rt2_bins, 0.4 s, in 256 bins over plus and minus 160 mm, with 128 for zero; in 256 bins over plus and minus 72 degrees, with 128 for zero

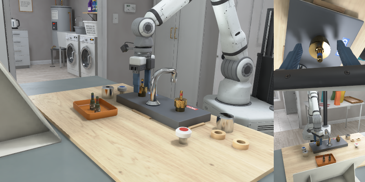R 535 115 877, -1 0 -100, -69 -72 1, 68. Camera 765 1055 1117, -21 -94 -26, -98 21 3

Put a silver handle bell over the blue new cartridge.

0 139 119 145 128 128 154 98
